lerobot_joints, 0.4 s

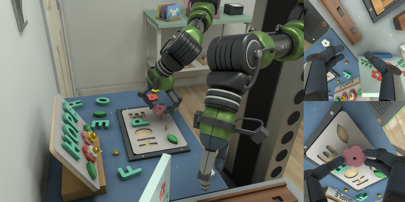R joints -47 -1 84 -40 -87 -84, 382 -2 804, 0 -1 -100, -70 72 0, 39, tips 0 -29 128, 12 28 131, -12 27 130. L joints 17 -9 105 -17 -60 -153, 445 360 881, 0 0 -100, 76 65 0, 45, tips 0 32 145, 12 -31 146, -12 -31 146. Torso joints 738. Base. Camera 709 667 1268, -35 -79 -50, -91 41 0
{"right_j1.pos": -47.1, "right_j2.pos": -0.6, "right_j3.pos": 83.9, "right_j4.pos": -40.3, "right_j5.pos": -86.8, "right_j6.pos": -83.6, "right_grip.pos": 31, "right_thumb_x.pos": 0.0, "right_thumb_y.pos": -28.5, "right_thumb_z.pos": 128.4, "right_index_x.pos": 11.5, "right_index_y.pos": 28.0, "right_index_z.pos": 130.5, "right_middle_x.pos": -11.5, "right_middle_y.pos": 27.1, "right_middle_z.pos": 130.4, "left_j1.pos": 16.8, "left_j2.pos": -9.0, "left_j3.pos": 105.4, "left_j4.pos": -17.0, "left_j5.pos": -59.8, "left_j6.pos": -152.8, "left_grip.pos": 36, "left_thumb_x.pos": 0.0, "left_thumb_y.pos": 31.7, "left_thumb_z.pos": 145.1, "left_index_x.pos": 11.5, "left_index_y.pos": -31.0, "left_index_z.pos": 146.5, "left_middle_x.pos": -11.5, "left_middle_y.pos": -30.5, "left_middle_z.pos": 146.2, "t1.pos": 738.4, "forward.pos": 0.0, "left.pos": 0.0, "turn_left.pos": 0.0}

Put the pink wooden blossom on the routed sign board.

{"right_j1.pos": -47.7, "right_j2.pos": 0.1, "right_j3.pos": 82.7, "right_j4.pos": -39.9, "right_j5.pos": -86.7, "right_j6.pos": -82.8, "right_grip.pos": 19, "right_thumb_x.pos": 0.0, "right_thumb_y.pos": -24.9, "right_thumb_z.pos": 127.8, "right_index_x.pos": 11.5, "right_index_y.pos": 24.7, "right_index_z.pos": 129.8, "right_middle_x.pos": -11.5, "right_middle_y.pos": 24.1, "right_middle_z.pos": 129.4, "left_j1.pos": 16.8, "left_j2.pos": -8.9, "left_j3.pos": 105.3, "left_j4.pos": -17.0, "left_j5.pos": -59.8, "left_j6.pos": -152.8, "left_grip.pos": 36, "left_thumb_x.pos": 0.0, "left_thumb_y.pos": 31.8, "left_thumb_z.pos": 145.1, "left_index_x.pos": 11.5, "left_index_y.pos": -30.7, "left_index_z.pos": 146.5, "left_middle_x.pos": -11.5, "left_middle_y.pos": -30.9, "left_middle_z.pos": 146.3, "t1.pos": 738.4, "forward.pos": 0.1, "left.pos": -0.1, "turn_left.pos": 0.0}
